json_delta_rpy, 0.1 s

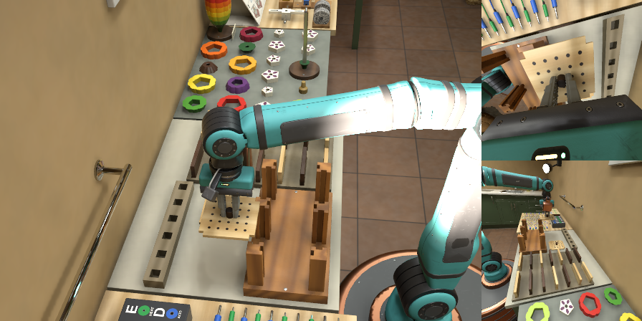R 555 -98 1004, 0 0 -100, 91 -41 1, 16. Camera 723 760 1928, -17 -73 -66, -96 27 -5

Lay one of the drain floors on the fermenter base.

{"arm": {"position": {"x": -27.4, "y": 7.6, "z": -1.4}, "grip": 0.00}}
